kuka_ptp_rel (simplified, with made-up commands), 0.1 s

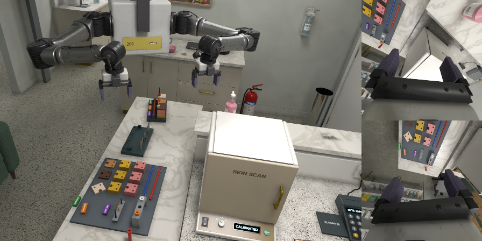R joints 83 40 -75 101 87 -102 60, 531 -192 564, 0 0 -100, 0 100 0, 94. L joints 87 47 -81 112 91 -97 65, 484 209 559, 0 0 -100, 0 100 0, 94. Torso joints 663. Base. Camera 1556 -279 1134, -78 28 -56, 29 95 7

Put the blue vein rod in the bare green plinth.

SET_base({forward 18.7, left -10.5, turn_left 3.58})
